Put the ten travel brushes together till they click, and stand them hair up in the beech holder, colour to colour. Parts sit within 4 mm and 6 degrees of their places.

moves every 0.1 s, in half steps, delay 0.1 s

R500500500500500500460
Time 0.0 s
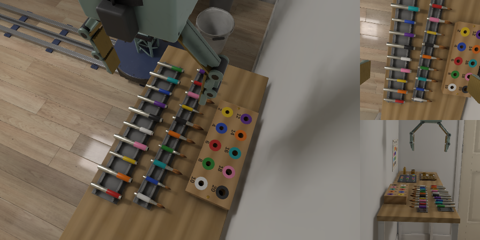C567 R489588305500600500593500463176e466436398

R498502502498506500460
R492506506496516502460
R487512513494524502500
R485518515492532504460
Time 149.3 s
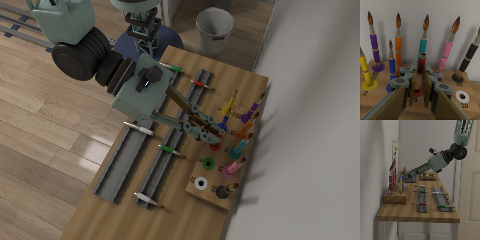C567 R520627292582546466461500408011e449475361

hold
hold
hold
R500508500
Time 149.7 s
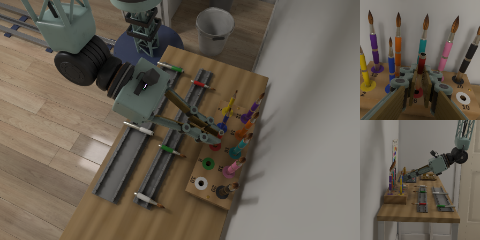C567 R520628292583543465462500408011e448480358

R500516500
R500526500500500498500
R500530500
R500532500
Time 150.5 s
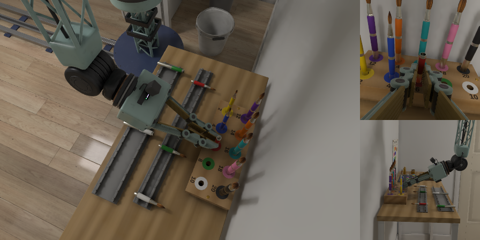C567 R520639292584542465462500408010e448489354

R500510498
R500504500
hold
hold
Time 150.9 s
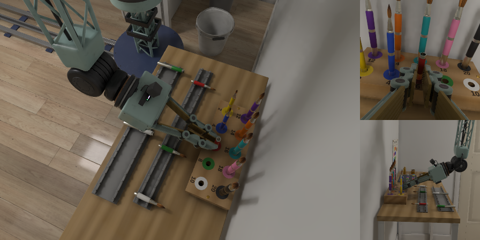C567 R520640292583542465461500408010e448491353

R500500500
hold
hold
hold
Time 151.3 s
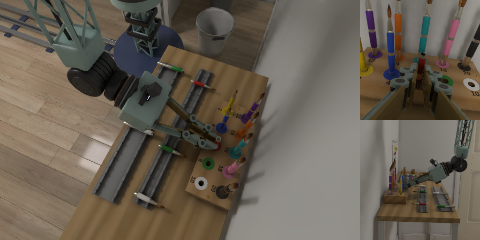C567 R520640292583542465461500408010e448490353

R500500500500500500512
hold
hold
hold
hold
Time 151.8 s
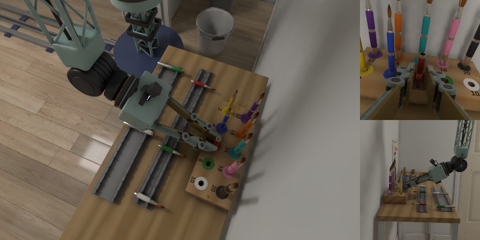C567 R520640292583542465461500408023e448490353

hold
R494498504502500504500
R479496513509500514500
R465490526515500523500
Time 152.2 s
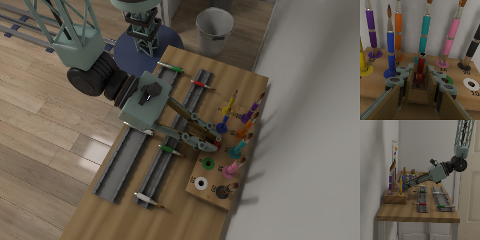C567 R520640292583543465461500408023e448490354

R464486538522498529500
R471486550526498533500
R475486559528498534500
R484486571528496536494
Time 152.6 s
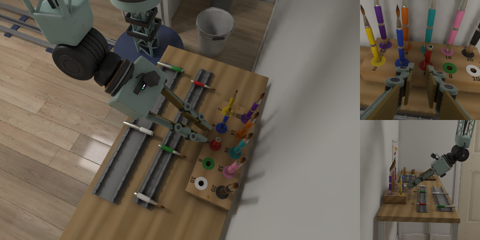C567 R513638300574561472461506408023e448474362

R492486579528496536500
R499488586526496537500
R505492594526494537500
R511496592522494537500
